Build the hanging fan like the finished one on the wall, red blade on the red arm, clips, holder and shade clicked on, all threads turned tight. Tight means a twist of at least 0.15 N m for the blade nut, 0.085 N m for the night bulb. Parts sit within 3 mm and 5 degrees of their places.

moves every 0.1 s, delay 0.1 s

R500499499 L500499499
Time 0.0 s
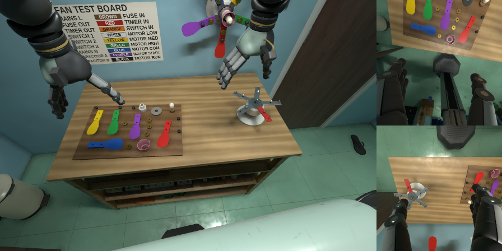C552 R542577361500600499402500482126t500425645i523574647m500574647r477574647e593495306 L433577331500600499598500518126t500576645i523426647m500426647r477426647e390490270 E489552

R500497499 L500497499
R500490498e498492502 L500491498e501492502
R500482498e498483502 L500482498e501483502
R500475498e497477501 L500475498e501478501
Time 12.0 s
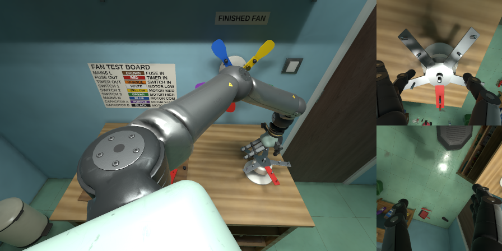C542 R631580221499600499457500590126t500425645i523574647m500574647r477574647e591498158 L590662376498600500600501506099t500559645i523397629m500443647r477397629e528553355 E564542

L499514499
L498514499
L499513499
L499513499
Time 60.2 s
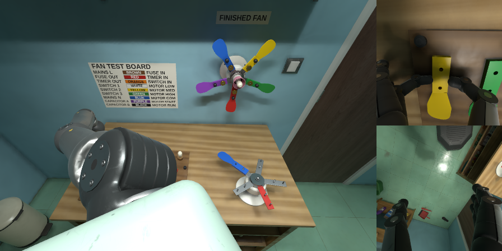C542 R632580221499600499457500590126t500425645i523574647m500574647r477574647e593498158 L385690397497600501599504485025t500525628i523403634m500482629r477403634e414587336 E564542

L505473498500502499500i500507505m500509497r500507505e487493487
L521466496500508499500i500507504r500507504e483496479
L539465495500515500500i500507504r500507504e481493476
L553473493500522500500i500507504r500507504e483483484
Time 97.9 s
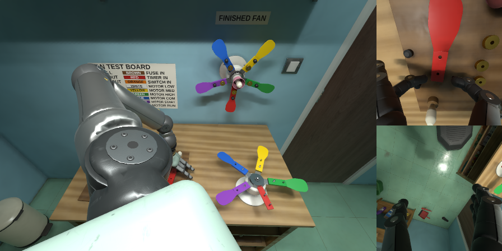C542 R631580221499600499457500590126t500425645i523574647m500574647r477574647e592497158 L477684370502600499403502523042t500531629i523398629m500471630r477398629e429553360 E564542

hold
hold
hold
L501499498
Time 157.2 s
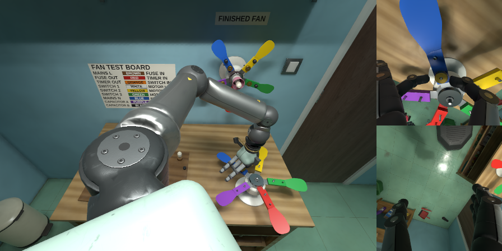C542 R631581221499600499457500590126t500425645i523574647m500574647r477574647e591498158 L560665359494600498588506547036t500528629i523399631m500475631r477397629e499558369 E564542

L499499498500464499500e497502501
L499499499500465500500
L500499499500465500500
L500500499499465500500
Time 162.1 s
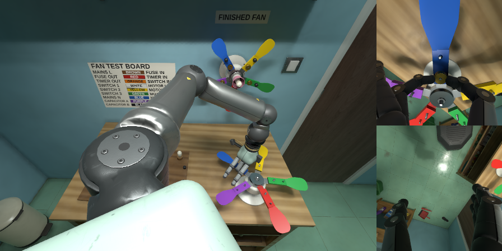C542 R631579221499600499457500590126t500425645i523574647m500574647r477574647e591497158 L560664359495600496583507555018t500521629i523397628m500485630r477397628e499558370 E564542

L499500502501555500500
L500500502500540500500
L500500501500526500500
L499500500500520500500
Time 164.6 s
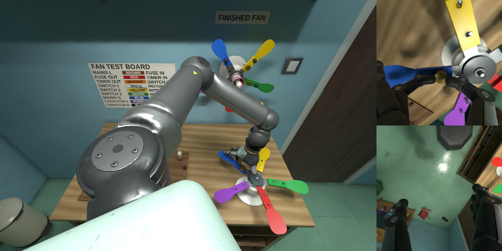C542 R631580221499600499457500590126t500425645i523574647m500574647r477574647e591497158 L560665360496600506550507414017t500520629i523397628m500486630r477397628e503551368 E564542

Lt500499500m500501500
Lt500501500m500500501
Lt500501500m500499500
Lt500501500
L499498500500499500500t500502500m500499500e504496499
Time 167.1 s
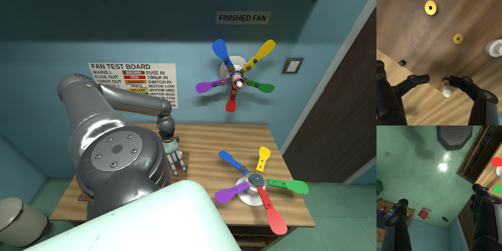C542 R631580221499600499457500590126t500425645i523574647m500574647r477574647e592497158 L472673380502600497441503581035t500527629i523398629m500475631r477398629e421557354 E564542

L461517493500456500500e479508478
L469517494500464500500e486508484
L481516496500479500500e494508492
L491513498500492501500e500506499
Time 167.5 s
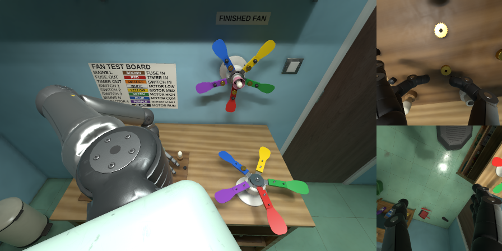C542 R632580221499600499457500590126t500425645i523574647m500574647r477574647e592497158 L457681378503600499406503533035t500527629i523398629m500475631r477398629e412560344 E564542

L498506499e503503503
Le502499503
hold
hold
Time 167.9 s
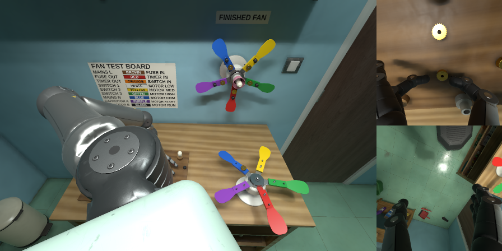C542 R632580221499600499457500590126t500425645i523574647m500574647r477574647e592497158 L456684378502600499405502530035t500527629i523398629m500475631r477398629e412561344 E564542

L499499499
L499501501
L499502502
L499503503
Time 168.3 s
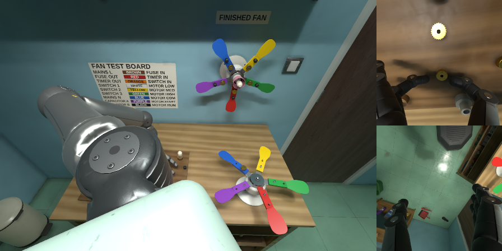C542 R632579221499600499457500590126t500425645i523574647m500574647r477574647e592497158 L456684379502600499405502530035t500527629i523398629m500475631r477398629e412561345 E564542

L498503503
L498502503501500499500
L498503502
L499504500
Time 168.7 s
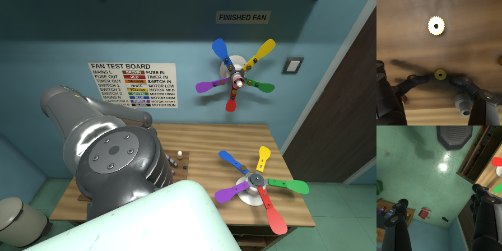C542 R632580221499600499457500590126t500425645i523574647m500574647r477574647e592497158 L455686380503600499405503530035t500527629i523398629m500475631r477398629e413562345 E564542

L500504499
L500504498
L500503499
L499503499
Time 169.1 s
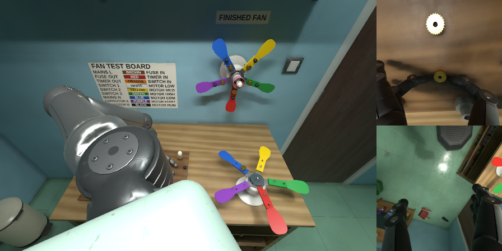C542 R632579221499600499457500590126t500425645i523574647m500574647r477574647e592497158 L455688380503600499405503530035t500527629i523398629m500475631r477398629e414562346 E564542

L499504499
L500504499
L500504499
L499504499
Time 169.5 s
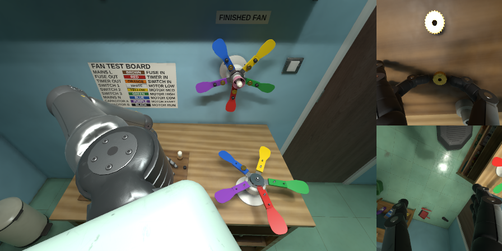C542 R632579221499600499457500590126t500425645i523574647m500574647r477574647e592497158 L455690380503600499405503530035t500527629i523398629m500475631r477398629e415563347 E564542

L500498499
hold
hold
hold
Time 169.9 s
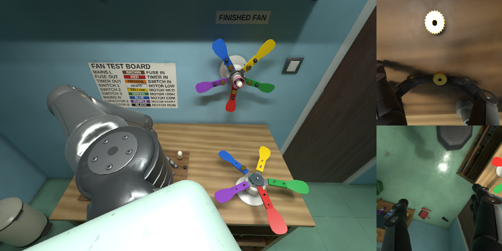C542 R632580221499600499457500590126t500425645i523574647m500574647r477574647e592497158 L455690380503600499405503530035t500527629i523398629m500475630r477398629e415562348 E564542

L499499498
hold
hold
hold
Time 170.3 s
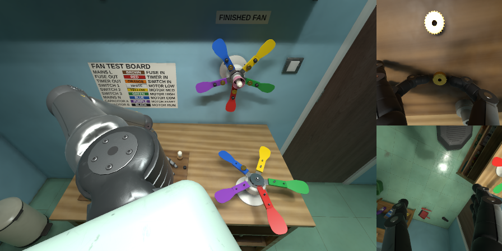C542 R632579221499600499457500590126t500425645i523574647m500574647r477574647e592497158 L455690380503600499405503530035t500527629i523398629m500475630r477398629e415563348 E564542

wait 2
L500499498t500498500m500503500
L500499497500501500500t500495500m500506500
Lt500491500m500509500
Lt500489500m500511500
Lt500490500m500505500
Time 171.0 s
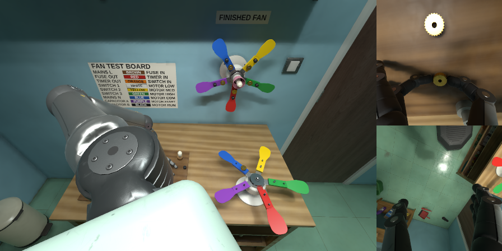C542 R632579221499600499457500590126t500425645i523574647m500574647r477574647e592497158 L455690380503600499405503531024t500522629i523398629m500481630r477398629e415562348 E564542

Lt500504500m500501500
Lt500503499i500502502m500504497r500502502
Lt500503498i500506505m500506496r500506505
Lt500498498m500507497
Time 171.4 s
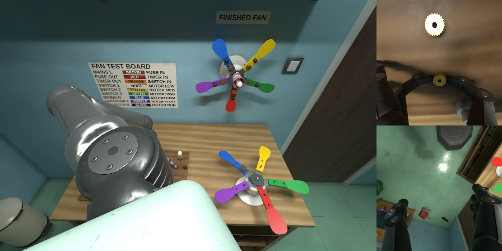C542 R632579221499600499457500590126t500425645i523574647m500574647r477574647e592497158 L455690380503600499405503531021t500522629i523398630m500483630r477398630e415562348 E564542

Li500506505r500506505
L500497499t500496499i500506505r500506505
L501485499i500507505m500504499r500507505
L504471499500502500500t500496499i500507505r500507505
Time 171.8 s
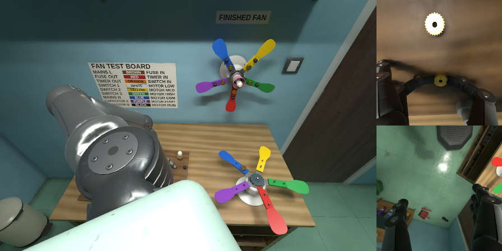C542 R632579221499600499457500590126t500425645i523574647m500574647r477574647e592497158 L455689380503600499405503531019t500522629i523405636m500485630r477405636e415562347 E564542

L519461500500506500500e496492497
L536458502500510500500i500505503r500505503e505494506
L550464504500513501500e519495520
L560471506500516501500e533496531
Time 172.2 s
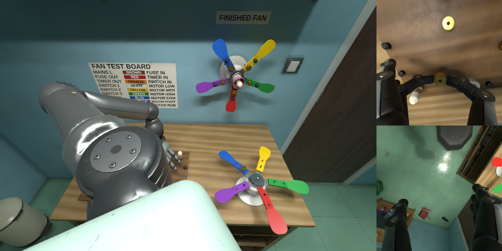C542 R632580221499600499457500590126t500425645i523574647m500574647r477574647e592497159 L466673381503600499409503541019t500521629i523412640m500484630r477412640e414559346 E564542

L564476505500517500500i500503502m500505498r500503502e540494534
L566477502500517500500e545493533
L562480493500516500500
L563481487500517500500
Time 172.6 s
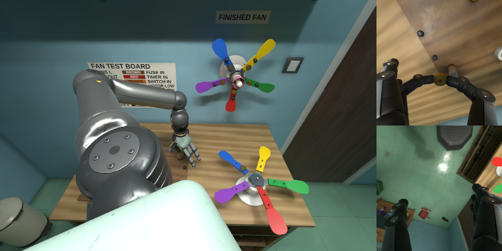C542 R631580221499600499457500590126t500425645i523574647m500574647r477574647e592497158 L494663382502600499422502562019t500521629i523415642m500484630r477415642e429557359 E564542

L561485477500517500500
L559487471500517500500
L556490465500517500500
L553493460500517500500
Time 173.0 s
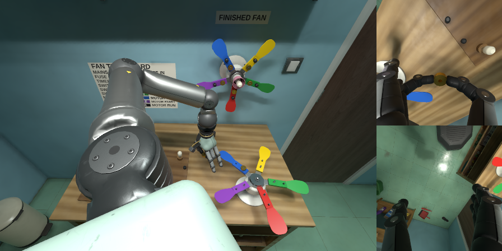C542 R631580221499600499457500590126t500425645i523574647m500574647r477574647e592497158 L520658372501600498440502580019t500521629i523416642m500484630r477416642e451553369 E564542

L551495455500518500500e560491508
L549496454500518499500e562492503
L545496455500517499500e559495499
L538498459500515500500e555497495
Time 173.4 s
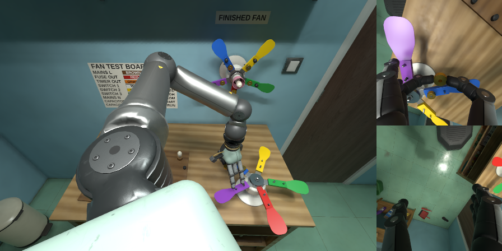C542 R631580221499600499457500590126t500425645i523574647m500574647r477574647e591497158 L542656353501600498464503593019t500521629i523416642m500484630r477416642e476549373 E564542

L532499467500513500500
L526502474500510500500
L517506483500506499500
L509508491500503499500
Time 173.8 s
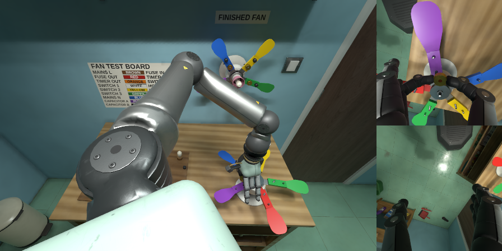C542 R631579221499600499457500590126t500425645i523574647m500574647r477574647e591497158 L555657339500600497481502598019t500521629i523416642m500484630r477416642e496549370 E564542

L502505496
hold
hold
L499499500
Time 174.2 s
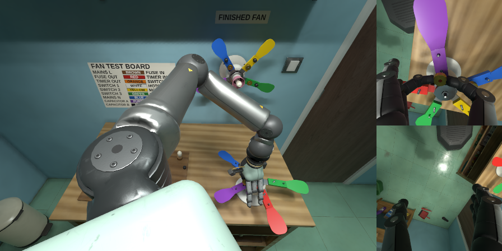C542 R631579221499600499457500590126t500425645i523574647m500574647r477574647e591497158 L557659338500600497482503598019t500521629i523416642m500484630r477416642e500550369 E564542

hold
hold
hold
L499499500
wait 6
L499500500
L500502501
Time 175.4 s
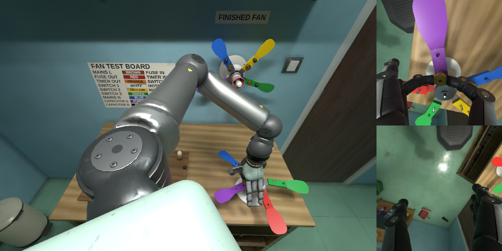C542 R631579221499600499457500590126t500425645i523574647m500574647r477574647e591497158 L557659338500600497482503598019t500521629i523416642m500484630r477416642e499550369 E564542

L500504501
L500505499
L499505499
L499504499
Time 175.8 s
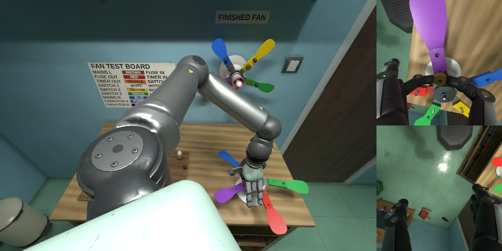C542 R631579221499600499457500590126t500425645i523574647m500574647r477574647e591497158 L557661338500600497482503598019t500521629i523416642m500484630r477416642e500551369 E564542

L499504499
L499504500
L499504500
L499504499
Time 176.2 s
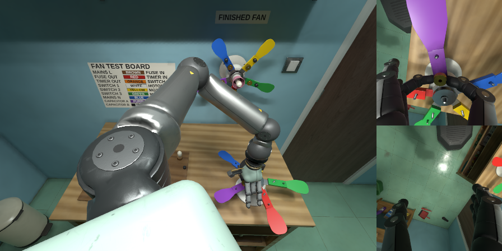C542 R631579221499600499457500590126t500425645i523574647m500574647r477574647e591497158 L557663339500600497482503598019t500521629i523416642m500484630r477416642e500552369 E564542

L499504499
L500504500
L499503500
L499499499
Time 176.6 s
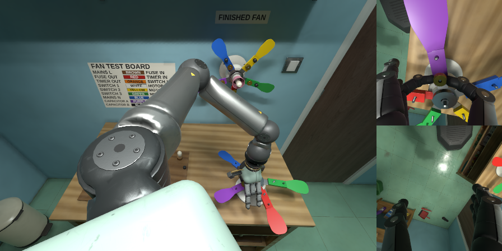C542 R631579221499600499457500590126t500425645i523574647m500574647r477574647e591497158 L557665338500600497482503598019t500521628i523416642m500484630r477416642e501553369 E564542

hold
hold
hold
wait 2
L499499500500515500500
